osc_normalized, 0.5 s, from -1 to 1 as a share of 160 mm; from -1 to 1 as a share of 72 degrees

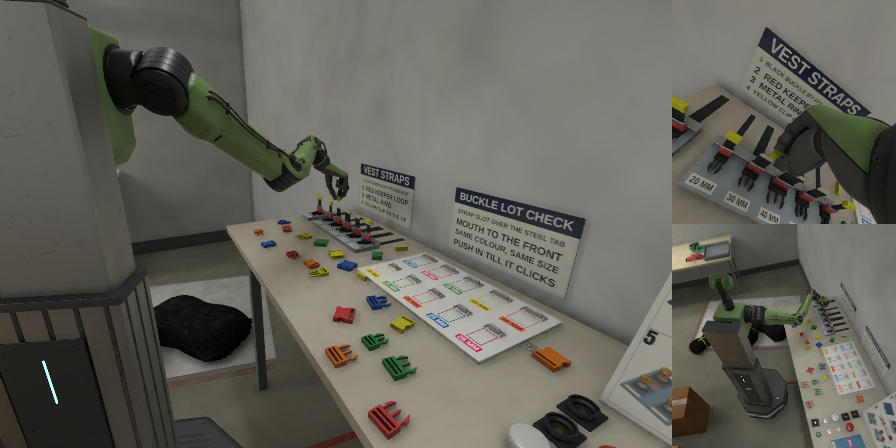R 551 -589 138, 1 -7 -100, 31 -95 7, 3, tips 15 38 124, 25 56 125, 6 58 125, -10 43 56. Base. Camera -667 -397 439, 94 -15 -32, -15 -99 1

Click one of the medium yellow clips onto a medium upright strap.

[0.000, 0.000, 0.000, 0.000, 0.000, 0.000, 1.00, 0.006, -0.003, 0.001, 0.000, 0.000, 0.000, 0.000, 0.000, 0.000, 0.000, 0.000, 0.000, 0.202, -0.001, -0.009]
